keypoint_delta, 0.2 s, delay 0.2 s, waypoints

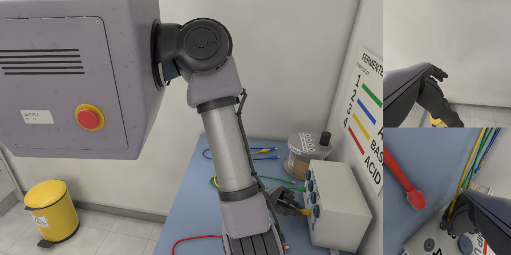R 324 666 571, 90 30 -32, 22 31 93, 1, tips 16 44 122, 21 56 124, 5 64 125, -12 41 61, -27 39 55. L -392 425 1029, 4 100 7, 29 5 -95, 96, tips 15 12 123, 26 -105 124, 5 -106 125, -16 -106 122, -40 -102 103. Base. Camera 713, -2 50 86, 100 4 0

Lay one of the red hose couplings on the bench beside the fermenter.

R484479508494492476505508523t500482502i501511502m500502500r500499505l500499504 L499500500 B500500500
